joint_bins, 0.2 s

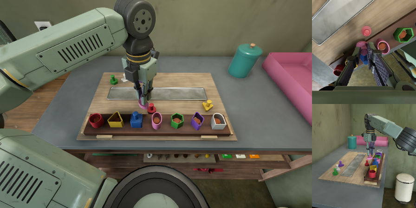R joints -76 108 64 125 60 100 -21, 563 46 949, 1 0 -100, -56 -83 0, 17. Torso joints 571. Base. Head 0 50. Camera 233 0 1296, 65 0 -76, 0 -100 0

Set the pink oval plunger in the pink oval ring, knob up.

135 122 119 139 125 134 160 31 128 128 128 128 128 128
